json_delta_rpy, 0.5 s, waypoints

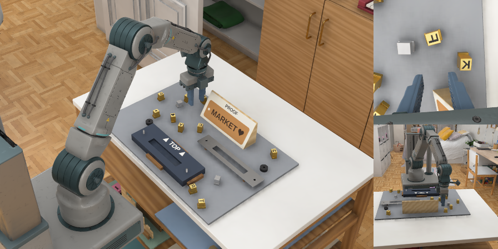R 611 96 52, -1 0 -100, 98 -19 -1, 34. Camera -438 -921 1218, 53 54 -66, 71 -70 0

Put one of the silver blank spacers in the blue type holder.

{"arm": {"position": {"x": -21.3, "y": 38.3, "z": 8.4}, "rotation": {"roll": 0.0, "pitch": 0.0, "yaw": -4.0}}}
